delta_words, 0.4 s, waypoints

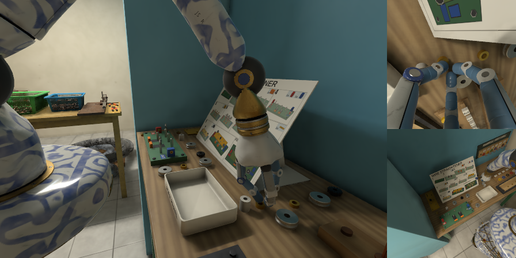R 156 250 333, 26 96 -5, 83 -25 -50, 7, tips 0 -14 148, 9 5 146, -9 5 147. Base. Camera 280, 0 29 96, 100 -1 0

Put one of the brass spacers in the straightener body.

R left 5 up 18 away 1 tipaway 0 close 2t500504499i500500500m500501500 B500500500
